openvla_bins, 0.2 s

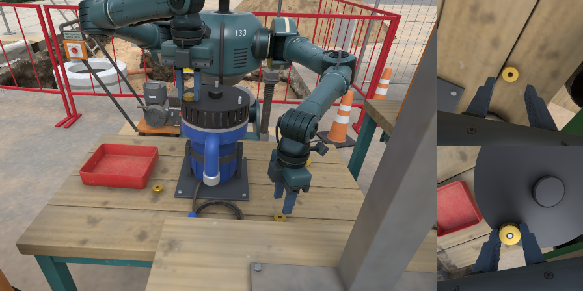R -72 -125 681, -3 85 52, 98 12 -15, 29. L 156 136 677, -3 85 53, 21 52 -82, 44. Base. Camera 1260, 3 -85 -53

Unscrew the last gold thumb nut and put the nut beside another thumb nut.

128 128 128 128 104 112 1 128 128 128 128 128 128 102 128 128 128
